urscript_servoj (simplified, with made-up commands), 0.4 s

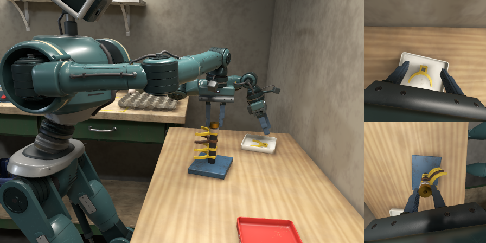R joints 94 -2 -86 69 -88 95 153, 476 79 160, 1 0 -100, -99 -15 -1, 30. L joints 63 35 -41 58 -128 78 1, 673 354 79, 42 -6 -90, -13 -99 0, 80. Torso joints 390. Base. Camera 539 -948 441, -16 95 -27, 98 17 4
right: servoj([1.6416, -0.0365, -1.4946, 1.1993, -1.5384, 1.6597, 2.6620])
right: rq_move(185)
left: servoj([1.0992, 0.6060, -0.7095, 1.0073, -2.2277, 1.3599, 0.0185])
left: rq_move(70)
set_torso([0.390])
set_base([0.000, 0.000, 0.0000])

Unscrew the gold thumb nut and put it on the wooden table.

right: servoj([1.6376, -0.0351, -1.4890, 1.1985, -1.5393, 1.6609, 1.9712])
right: rq_move(255)
